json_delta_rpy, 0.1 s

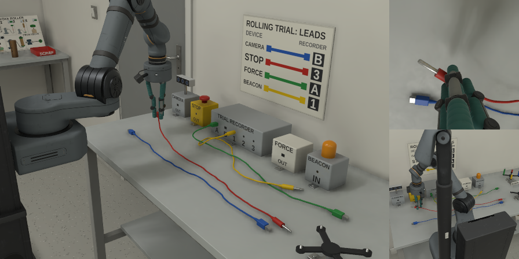R 524 167 75, 2 3 -100, 80 -60 -1, 19. Base. Camera -222 -1114 604, 54 76 -37, 82 -58 0

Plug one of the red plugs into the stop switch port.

{"arm": {"position": {"x": 7.3, "y": -1.0, "z": 1.4}, "rotation": {"roll": -0.3, "pitch": 0.0, "yaw": -6.4}, "grip": 0.08}}
